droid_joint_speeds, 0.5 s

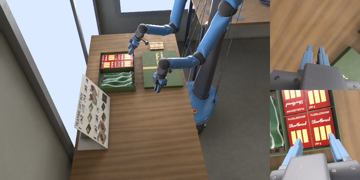R joints 0 2 114 -13 -90 26, 529 -266 134, 42 -23 -88, -49 -87 -1, 65. L joints 0 21 94 0 -103 0, 594 215 141, 20 0 -98, 0 -100 0, 16. Torso joints 740. Base. Camera 1255 1114 1397, -32 -58 -75, -85 52 -4

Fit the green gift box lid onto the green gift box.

[-0.61, -0.14, 0.25, -0.05, -0.48, 0.54, 0.47, 0.00, 0.05, -0.09, 0.00, 0.03, 0.00, 0.83, 0.000, 0.000, 0.000, 0.000]
